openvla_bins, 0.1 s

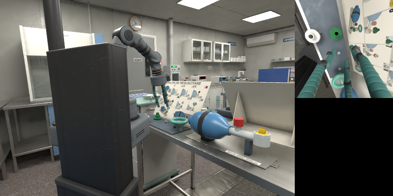R 107 39 1033, 22 93 29, 40 -36 84, 55. Base. Camera 1199, -4 -99 -15

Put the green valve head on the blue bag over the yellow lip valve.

121 132 138 120 121 134 111 128 128 128
